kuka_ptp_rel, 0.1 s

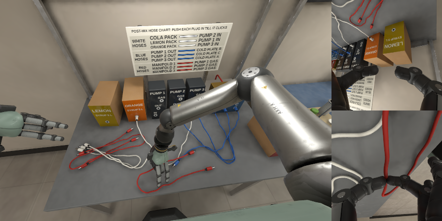R joints 88 15 -122 104 -45 5 -30, 368 16 55, -24 25 -94, -89 -44 11, 0, tips 0 -10 129, 23 77 146, 0 7 132, -23 77 145. L joints 78 100 -72 124 -52 11 -5, 492 390 333, 55 -39 -74, 57 82 0, 25, tips 0 22 129, 23 -101 130, 0 -21 130, -23 -101 131. Torso joints 814. Base. Camera 132 -7 739, 66 -9 -74, -13 -99 0

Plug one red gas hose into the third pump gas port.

L: GRIP(25.0)
